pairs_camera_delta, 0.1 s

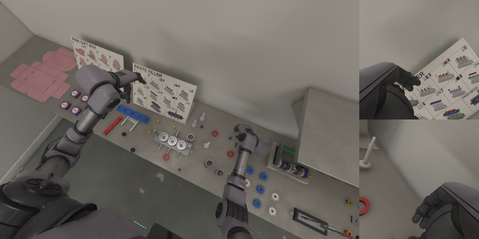R 352 88 861, 2 31 95, 1 -95 31, 21, tips 15 29 124, 22 65 126, 5 65 125, -11 40 66, -27 38 60. L -203 -131 639, 0 36 93, -43 84 -33, 96, tips 15 12 123, 26 -105 124, 5 -106 125, -16 -106 122, -40 -102 103. Base. Head 25 69. Camera 932, 0 -36 -93

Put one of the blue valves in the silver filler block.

R: position x=-8 y=+8 z=-3 rotation rx=-4.0 ry=-1.6 rz=-4.2 grip=-1 thumb thumb_x=+0 thumb_y=+0 thumb_z=+0 index index_x=+0 index_y=+0 index_z=+0 middle middle_x=+0 middle_y=+1 middle_z=+0 ring ring_x=+0 ring_y=+0 ring_z=+0 little little_x=+0 little_y=+0 little_z=+1 | L: position x=+0 y=+0 z=+0 | base forward=+0 left=+0 turn_left=+0.0
